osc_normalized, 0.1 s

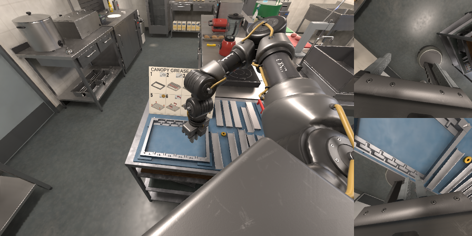R 365 -314 161, 0 0 -100, 6 -100 0, 14. L 418 475 325, 0 0 -100, 0 -100 0, 110. Base. Head -35 48. Camera 115 -45 701, 55 -38 -74, -57 -82 0

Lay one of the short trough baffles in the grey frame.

[-0.028, -0.097, -0.052, -0.001, -0.006, -0.110, 0.74, 0.000, 0.000, 0.000, 0.000, 0.000, 0.000, -1.00, 0.000, 0.000, 0.000, 0.000, 0.000]
